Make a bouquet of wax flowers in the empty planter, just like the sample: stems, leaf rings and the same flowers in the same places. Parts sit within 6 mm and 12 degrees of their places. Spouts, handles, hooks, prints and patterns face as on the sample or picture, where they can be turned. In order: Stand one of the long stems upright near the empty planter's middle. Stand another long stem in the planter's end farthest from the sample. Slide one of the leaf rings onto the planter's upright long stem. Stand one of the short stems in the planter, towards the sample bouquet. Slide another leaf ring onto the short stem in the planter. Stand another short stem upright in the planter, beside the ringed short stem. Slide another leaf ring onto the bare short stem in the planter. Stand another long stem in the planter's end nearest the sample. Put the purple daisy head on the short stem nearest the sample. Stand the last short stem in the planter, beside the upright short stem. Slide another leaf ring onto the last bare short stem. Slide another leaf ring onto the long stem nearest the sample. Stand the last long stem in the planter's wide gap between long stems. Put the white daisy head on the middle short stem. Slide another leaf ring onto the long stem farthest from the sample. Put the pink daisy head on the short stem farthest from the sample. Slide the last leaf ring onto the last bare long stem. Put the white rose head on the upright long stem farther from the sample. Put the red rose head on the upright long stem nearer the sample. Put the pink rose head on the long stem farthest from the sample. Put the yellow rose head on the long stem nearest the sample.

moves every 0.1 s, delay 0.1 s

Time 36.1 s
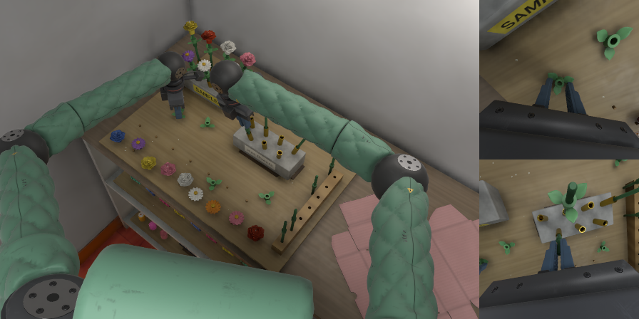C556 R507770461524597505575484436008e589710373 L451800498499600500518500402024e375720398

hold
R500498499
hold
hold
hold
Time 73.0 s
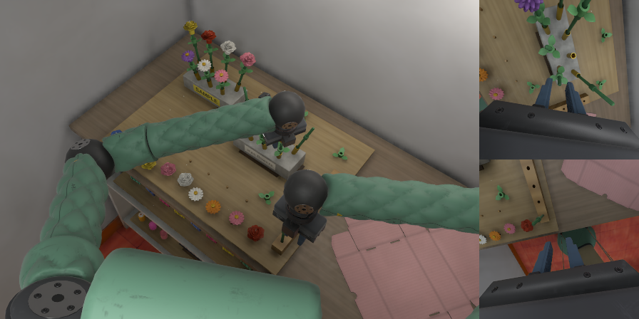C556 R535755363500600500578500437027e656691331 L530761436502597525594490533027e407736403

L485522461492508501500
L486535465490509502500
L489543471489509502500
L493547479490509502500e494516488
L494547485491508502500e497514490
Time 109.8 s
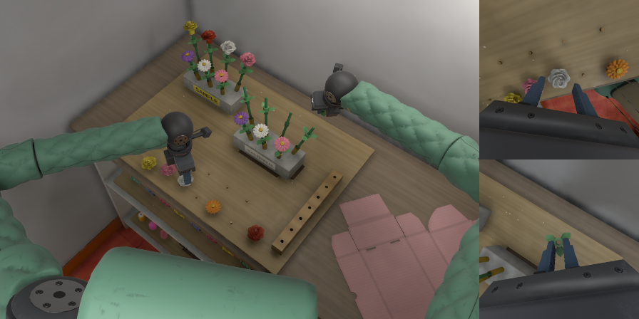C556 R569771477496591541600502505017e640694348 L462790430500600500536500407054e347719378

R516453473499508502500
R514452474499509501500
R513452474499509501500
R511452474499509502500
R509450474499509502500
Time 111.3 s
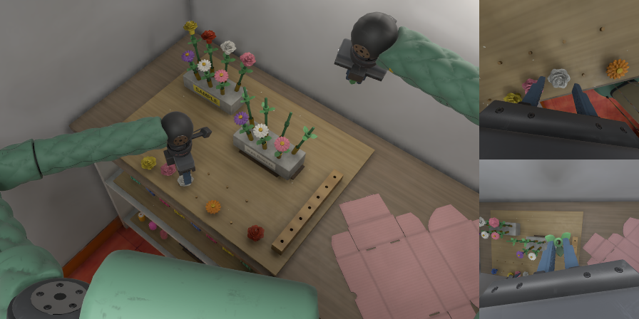C556 R568702443507593537590510458017e653660335 L462790430500600500536500407054e347719378

R466530510500508502500
R471538513500508501500
R475541513500507501500
R477544513500506501500
R480544513500506501500
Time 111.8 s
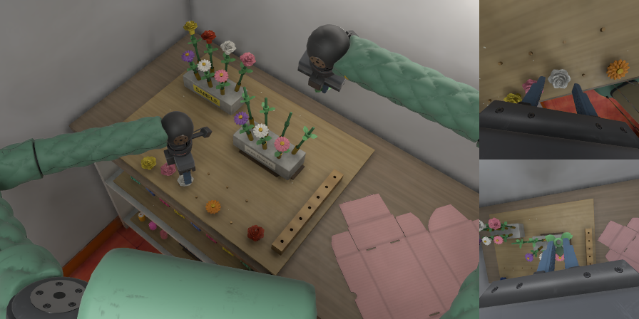C556 R551720449510593535583511446017e641670349 L462790430500600500536500407054e347719379

R481544514500506502500
R483543514500506502500
R488535511500504501500
R491523507501502500500
R496511503501501500500
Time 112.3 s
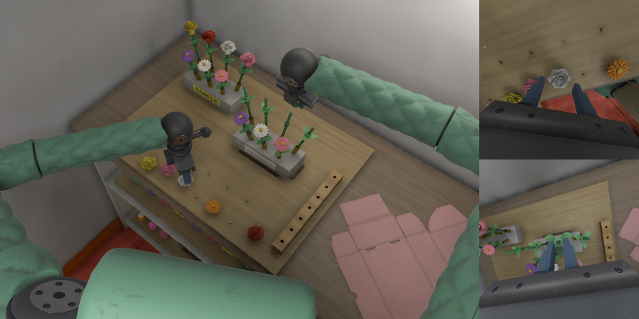C556 R543741456512594533578512438017e632679356 L462790430500600500536500407054e347719379

R499502499
R501499498
hold
R500499499500501500500
R500499500
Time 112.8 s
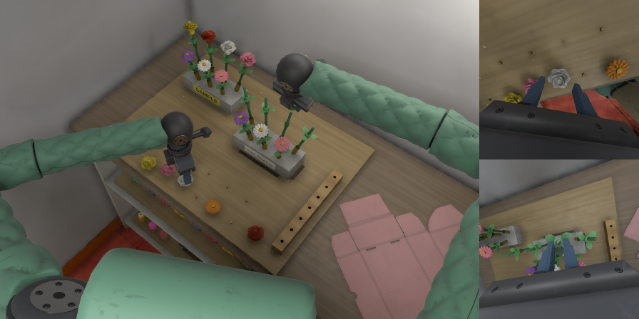C556 R541744457512593534577512438017e631681357 L462790430500600500536500407054e347719379

hold
hold
hold
R497501496 L500500498
R494505494499500500500 L500502498
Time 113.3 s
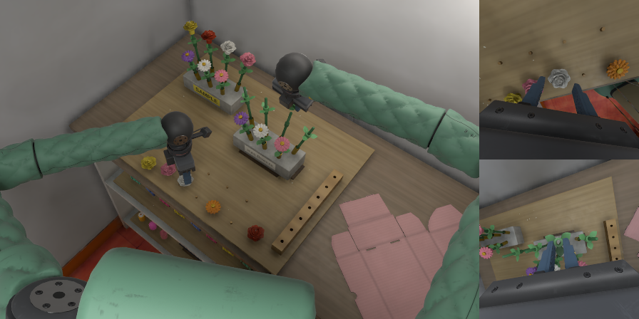C556 R541745457512593533577512437017e630682357 L462790430500600500536500407054e347719378

R494509495 L500506498
R496511497 L500509498
R498514498 L500511498
R498516499 L500511499
R497520499 L501510499
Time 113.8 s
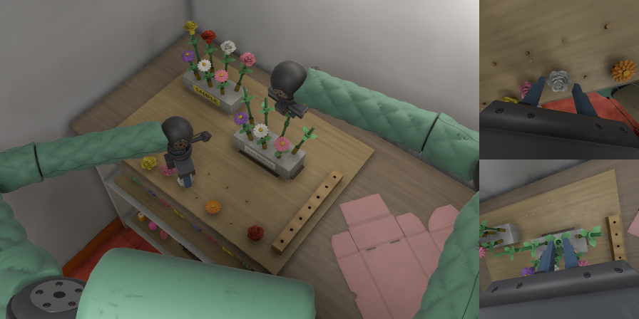C556 R538752457513594532577512437017e629685358 L461795430500600500536500407054e348722378

R496522498 L501507498
R497518498 L500504498
R499511498500500499500 L500502499
R500504498
hold
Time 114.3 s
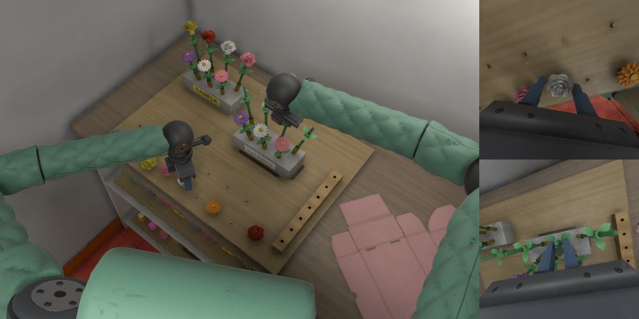C556 R537761456513594532577511437017e627690359 L461798430500600500536500407054e348723378

hold
R501499499500500501510 L500499499500500500485
hold
R501499499500500500500
L501498499
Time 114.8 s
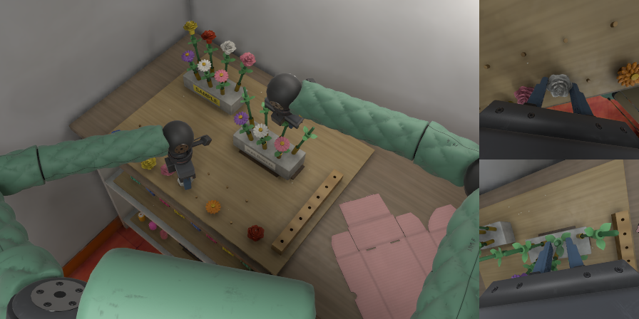C556 R537761457513594532577511437027e627690359 L461799430500600499536500407043e348723378

hold
hold
R502491498 L500491498e503497503
R503483498 L501482499e503493505
R505472498 L505469501501498500500
R507467495 L511459502501496501500
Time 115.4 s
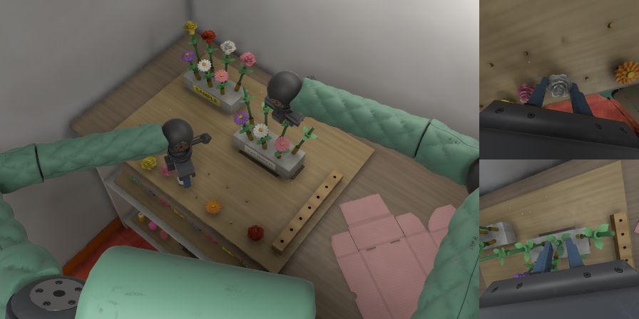C556 R537757456513594532577511437027e628686358 L461794430500600500536500407043e348720379

R512469483499500501500 L519454506500495501500
R515478469497499501500 L527455510500494501500
R512492457496499501500 L533459512500493501500
R503503450495500502528 L536462513500492501500
R495513448494500502500 L538465515501492501500
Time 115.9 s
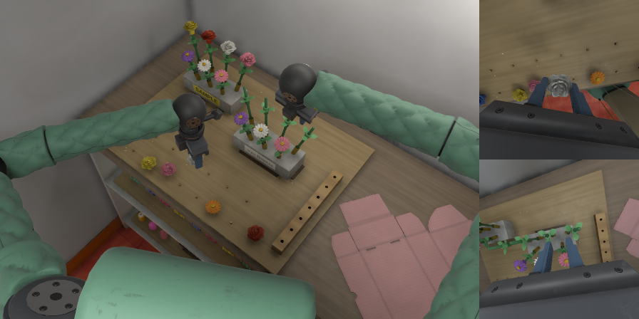C556 R543746442511595529577510437027e639682350 L474772435499600500546501411043e360718389

R490518449494500502500 L540468515501492501500e544499529
R487522452494500502500 L541471516501491501500e547498529
R485525453493499503500 L543471516501491501500
R483527455493499503500 L544474516501491501500
R483526458494500502500 L544476516501492501500
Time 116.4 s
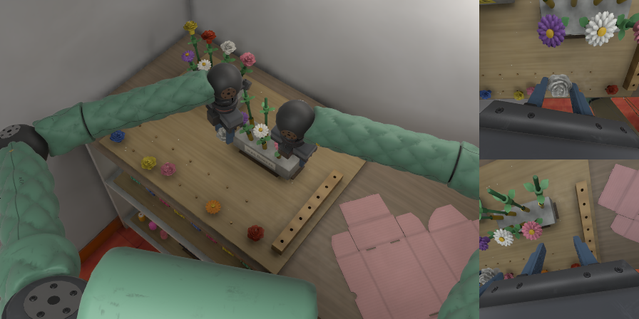C556 R536758417507598518577506437055e642690346 L496756444496600501560503420043e382717403

R480529457493500502500 L546477517501492501500e552485525
R479529460494500503500 L545478517501492501500e549476524
R478531461494499503500 L546479517501492501500e552481521
R478532464494499502500 L546482516501493501500e551480518
R476533468495500502500 L547485517501493501500e553476517
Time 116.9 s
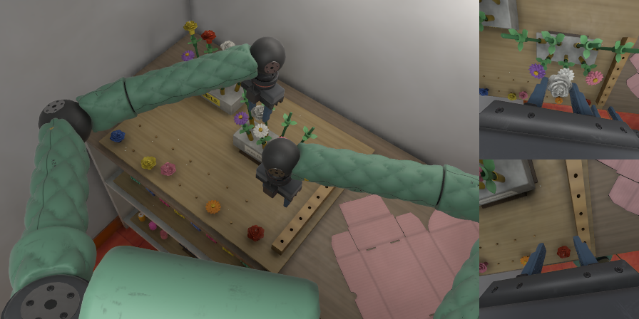C556 R525774396502600507578502437055e639703346 L521745454494600501571505430043e408706414

R475532473496500502500 L544486518501494500500e552481513
R478527481497500501500 L537494514501496500500
R483519490498500501500 L526500509501497500500
R490510495 L512502503
R496502498 L503500500
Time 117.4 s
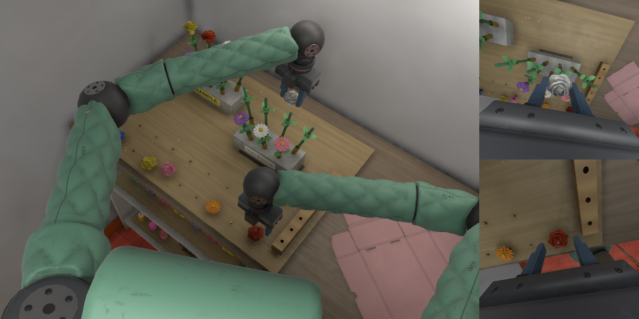C556 R514789386500600500577500437055e632713349 L540742461493600501577506437043e425701418

hold
R499499499
hold
hold
hold
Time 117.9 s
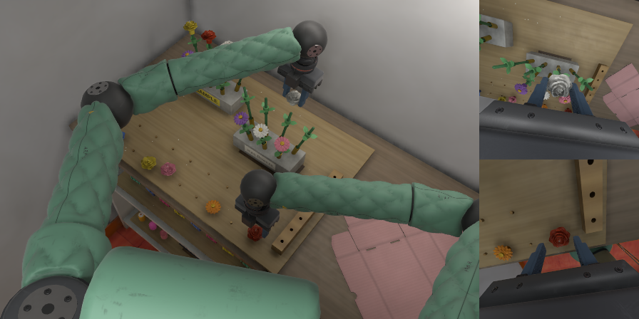C556 R514789386500600501577500437055e632713349 L540742461493600501577506437043e425701418

hold
hold
L499498499
hold
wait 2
R500500499 L499500494
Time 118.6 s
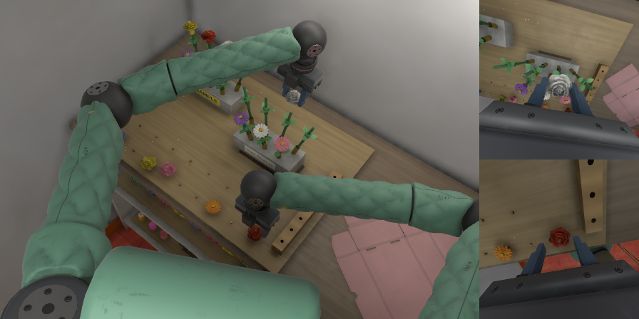C556 R514789386500600501577500437055e632713349 L540742461493600501577506437043e425701418

R500501499 L498502490499500500500
R499504499499500500500 L498506488
R500507499 L498508489
R500510498 L498510492
R500511498 L499509497500499500500
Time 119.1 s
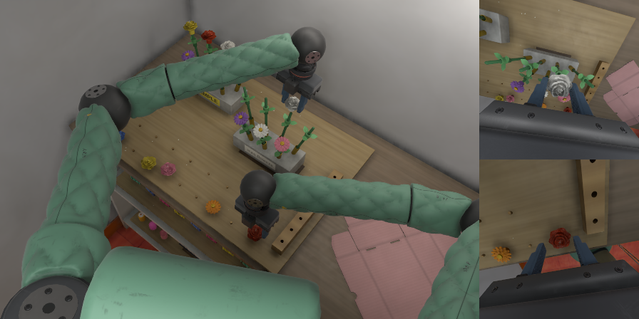C556 R514792386500600500577500437055e631715349 L539746457493600500577506437043e423704417

R500510499 L498509501
R500509499 L497508503
R500507499 L496508504
R500505499 L497507502
R500503499 L500504497
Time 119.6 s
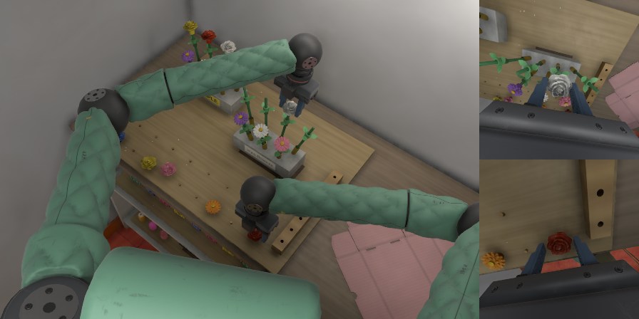C556 R514797386500600500577500437055e631718348 L538750458493600500578506437043e422706417

R500502499 L504500492
L504500492
hold
hold
R500498499500500500485
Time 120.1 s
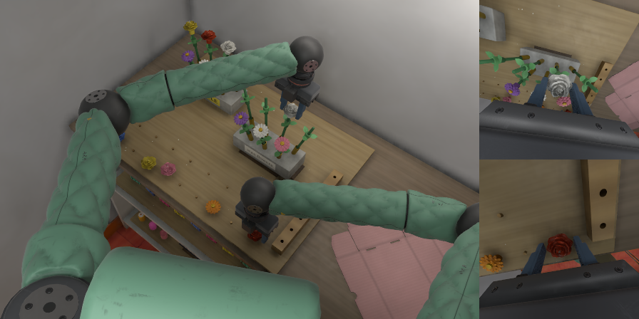C556 R514799386500600500577500437055e631718348 L539750457493600500578506437043e423707417

hold
R500499499
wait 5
L500500499500500500512
hold
hold
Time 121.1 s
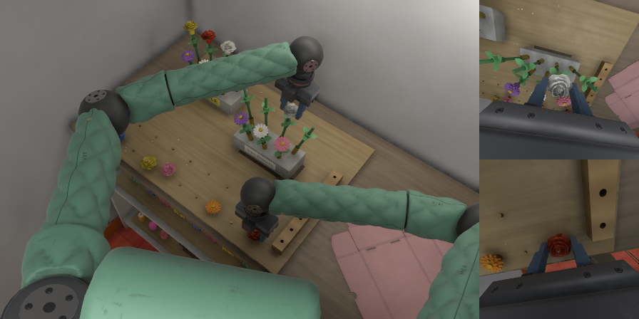C556 R514798386500600500577500437043e631718348 L539750457493600500578506437046e423707416

hold
R500495499 L501494499
R500488499 L502487498
R501478505 L500479499e506490503
R502468516 L496471500e502486503
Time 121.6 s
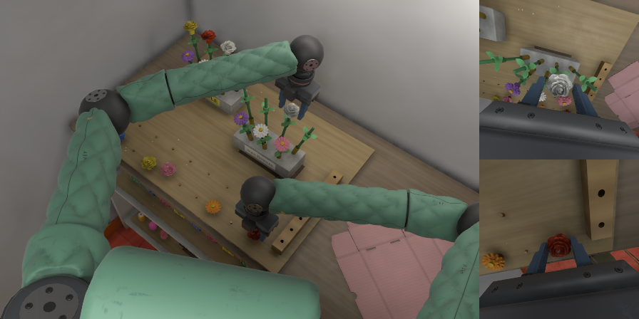C556 R514795386500600499577500437043e631716349 L539748457493600500578506437055e423704417

R504462527499500500500 L483470505
R505461535 L467476510500500499500
R505463539499500499500 L455486514
R504463541 L449491516
R505465542499500499500 L449496516500500499500e465498493
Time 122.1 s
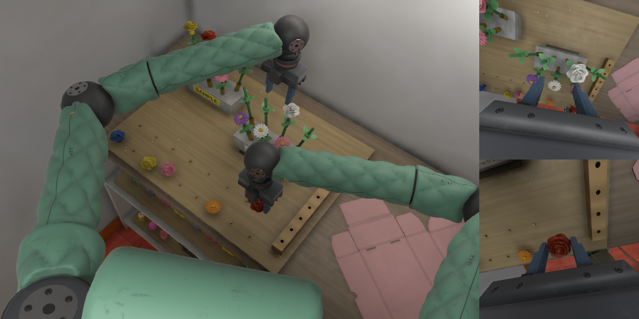C556 R516776403500600498578498437043e629703354 L524737462494600500578505437055e408700416

R507467542 L450500516e466498492
R507467542499500500500 L450500515500500499500e467499491
R508467543 L450502515e469501490
R507468543499500499500 L450503515500500499500e470501489
R507469543 L451504515
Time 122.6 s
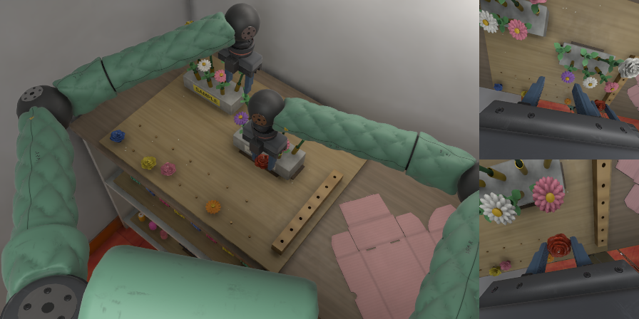C556 R519761424501600496577497437043e625695359 L499737471496600500578503437055e390698411

R507470545 L450505515500500499500
R507470545500500500500 L450506515
R507472545499500500500 L451507515500500499500
R507474546 L452508515e480501489
R508479547500500499500 L451508515500500499500e480498489
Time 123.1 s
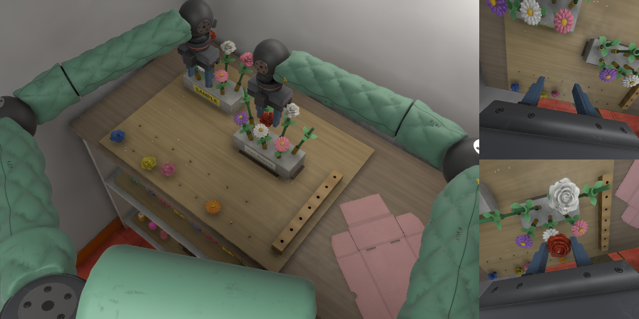C556 R523744452502600493578494437043e612684368 L469742481498600500578501437055e369698401

R508484547 L452508515
R507493539 L452510515
R506504526500500500500 L451512515
R504510512 L453514514500500499500
R502506503 L458514513
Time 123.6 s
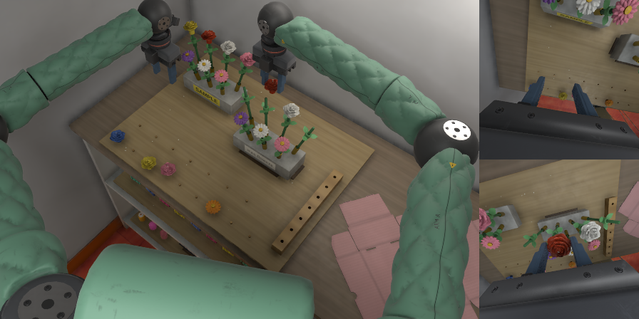C556 R526741472502600492577493437043e601682373 L443749490499600499578500437055e357698394

L466514510
R501499498 L478512505501500500500
L489507502
L497503500
hold
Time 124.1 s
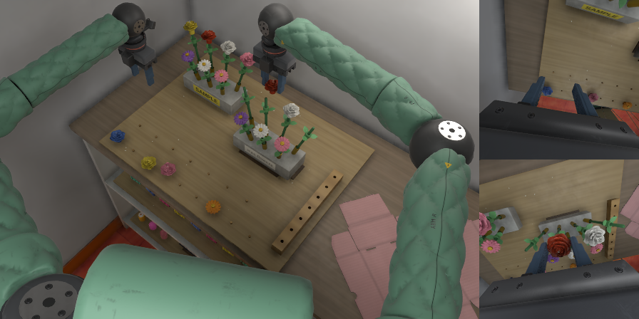C556 R526742473502600493577493437043e601682373 L429755494501600500578499437055e354699391

hold
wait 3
R501498498
L502497499
hold
hold
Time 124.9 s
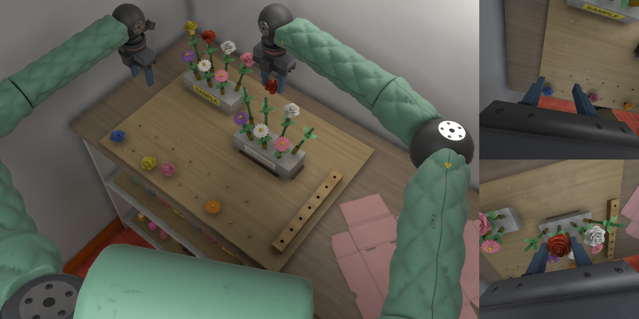C556 R526742473502600493577493437043e601682373 L430755494500600500578500437055e354699391

R501498498
L500498498
R499499497
R494500496
R491503496
R490507496
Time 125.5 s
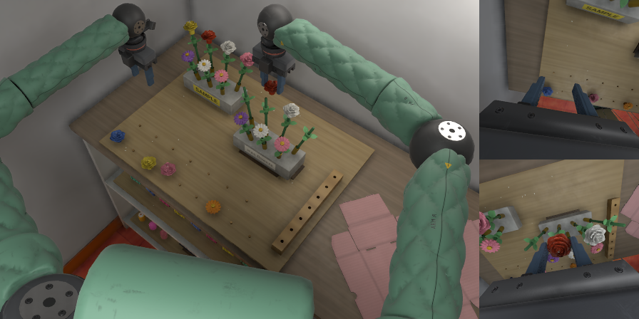C556 R525743472502600492577493437043e600683374 L429755494500600500578500437055e354699391

R492509495
R496509496501500500500
R502508497
R506509495
R508507494
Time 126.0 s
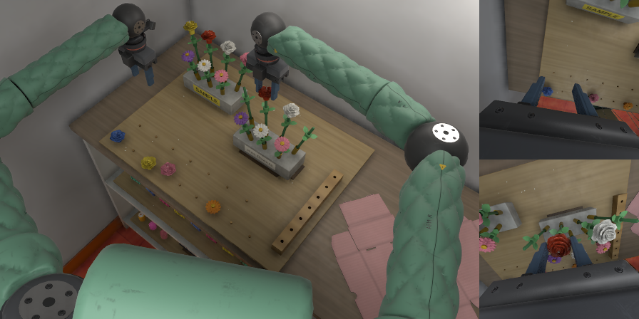C556 R522748471503600493577494437043e600685373 L429755494500600500578500437055e354699391

R507507495
R503505497
R495502500
R493500501
hold
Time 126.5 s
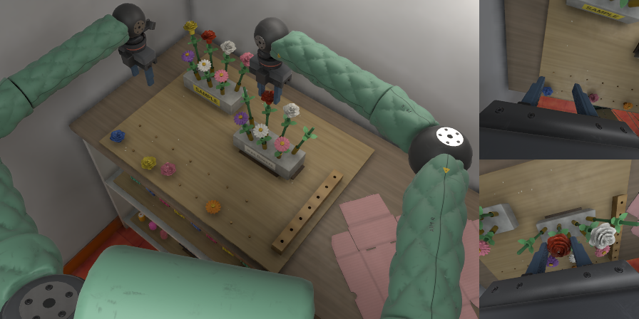C556 R523750470502600493577494437043e600686374 L429755494500600500578500437055e354700391

hold
hold
R500499497500500500512
R500500498
hold
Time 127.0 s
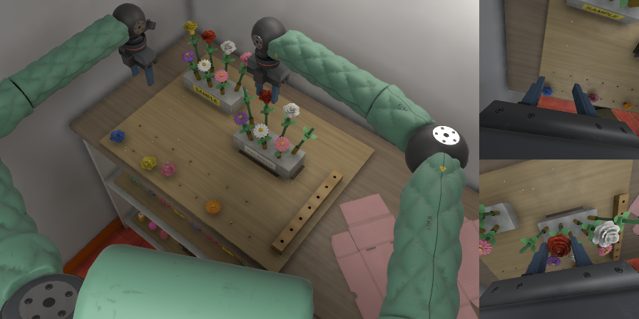C556 R522750470503600493577494437053e600686374 L430755494500600500578500437055e354699391

hold
R500496498
R500491499
R500484500
R496476499
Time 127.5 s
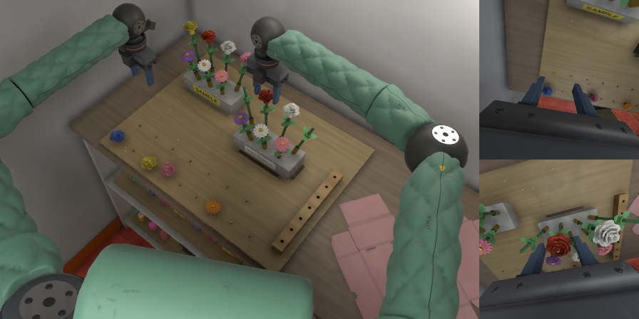C556 R522749471503600493577494437055e600685374 L429755494500600500578500437055e354699391

R490472497500501500500
R477483491501502500500
R466498485501503501500
R458510481501505501500
R457517480501506500500
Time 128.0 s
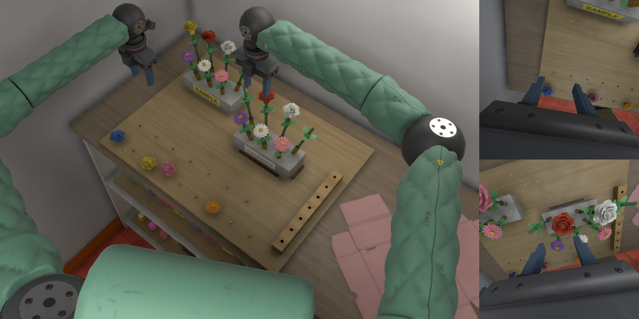C556 R510742467502600494575495434055e595683376 L429755494500600500578500437055e354699391

R457522480501505500500
R458523479501505501500
R460524480501506501500
R461526480502507500500
R460526480502506500500
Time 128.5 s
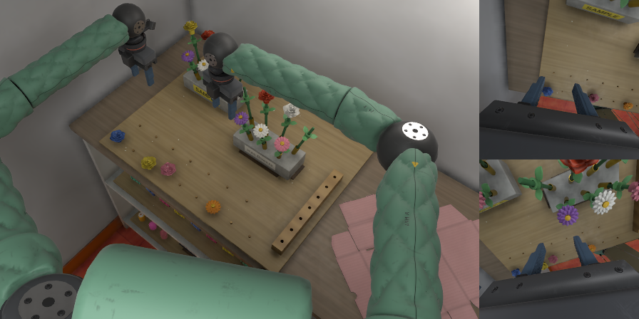C556 R487755457501600496567496426055e584691378 L429755494500600500578500437055e354699391

R461527481501506501500
R462528481501506501500
R462530481501506501500
R462530481502506500500
R463531481502506500500
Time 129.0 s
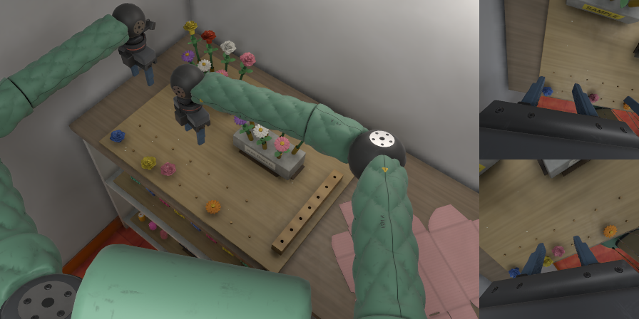C556 R466771448500600498558498419055e570701379 L429755494500600500578500437055e354699391

R465532481501505500500
R468530484501504501500
R474527487501503501500
R485520491
R493509495
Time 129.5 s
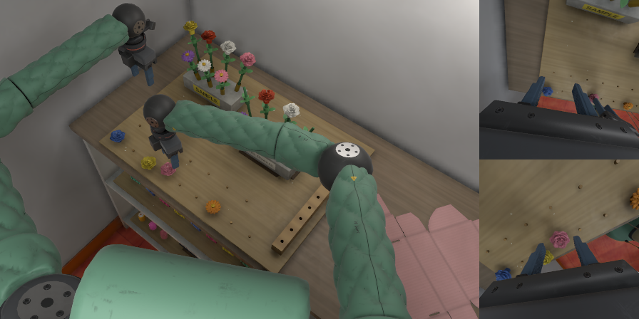C556 R449788440500600499552499414055e558710378 L429755494500600500578500437055e354699391

R499502498501501500500
hold
R501499498500500500500
hold
hold
hold
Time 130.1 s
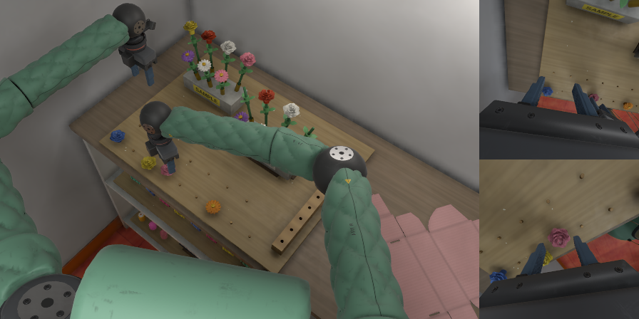C556 R448790439500600500551500414055e557711378 L429755494500600500578500437055e354700391

hold
R500503498
R500508498
R500514498
R500516499
R500513498
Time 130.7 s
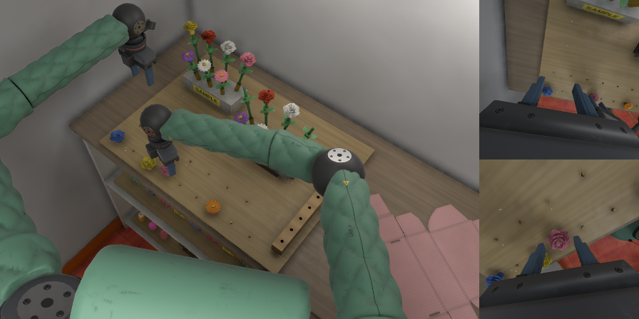C556 R448795439500600500551500414055e556714378 L429755494500600500578500437055e354700391

R500508498
hold
hold
R501498499501500500484
hold
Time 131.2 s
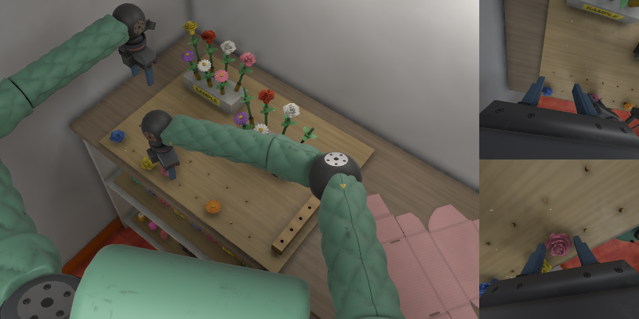C556 R447798439500600500551500414055e556715377 L429755494500600500578500437055e354699391

R501499499500500500500
hold
hold
hold
R500491499 L501501494e504500503
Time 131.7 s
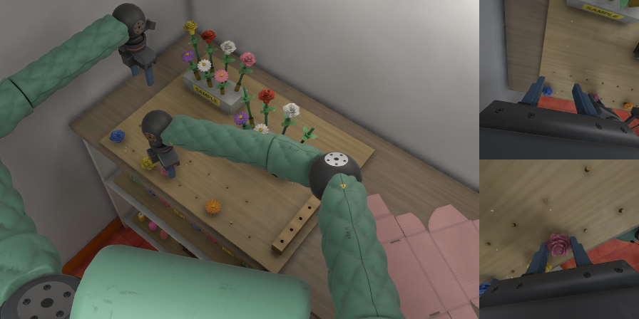C556 R448798439500600500551500414043e556715377 L429755494500600500578500437055e354700391

R502483497 L502505487e500503499
R510475491501499501500 L502511476e495508494
R521470485501498501500 L502517466e489508489
R533467484501498501500 L503521461
R541466487500497502500 L504523458
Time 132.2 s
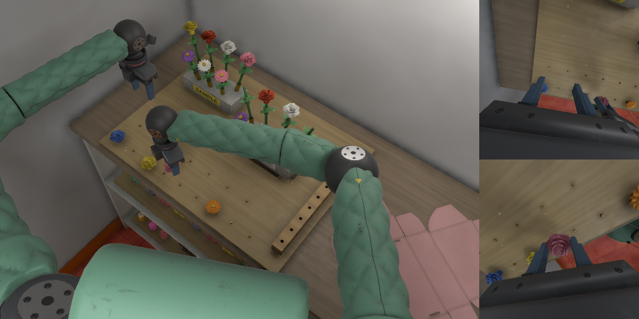C556 R455786434499600502553502415043e569708378 L430763481500600500578500437055e347700385

R546467491500496502500 L504525457
R547469493501496502500 L503525458
R548469495501496502500 L503527458
R548471496501496502500 L502526459
R549471497501495502500 L503527459
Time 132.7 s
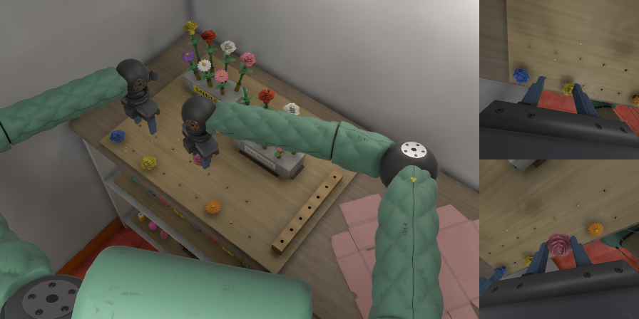C556 R480770431494600504559506420043e597699373 L432778459500600500578500437055e338704375

R549472498501495502500 L503525463e494504492
R549473499502496502500 L502521471e498505496
R549474500502496503500 L501516481
R549475501501495503500 L501509490
R550475502501495502500 L501502496
